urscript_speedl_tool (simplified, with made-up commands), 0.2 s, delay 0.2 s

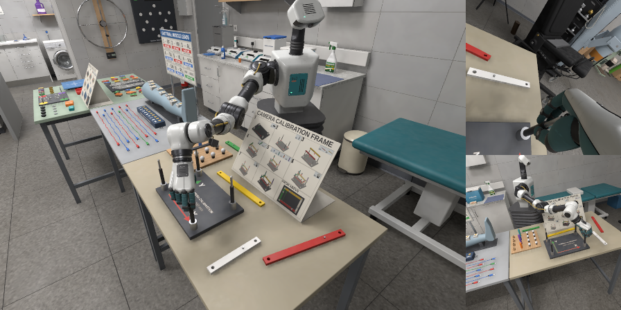R -153 545 611, -1 100 0, 10 0 -99, 4, tips 17 40 123, 21 59 123, 3 59 122, -10 40 66, -22 39 60. Base. Camera 1466, -2 52 86, 100 4 0

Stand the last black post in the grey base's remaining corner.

speedl(in_tool([0.001, -0.003, 0.020, 0.00, 0.00, 0.00]), a=5)
rq_move(255)
set_thumb([0.000, 0.000, 0.000])
set_index([0.000, 0.000, 0.000])
set_middle([0.000, 0.000, 0.000])
set_ring([0.000, 0.000, 0.000])
set_little([0.000, 0.000, 0.000])
set_base([0.000, 0.000, 0.00])
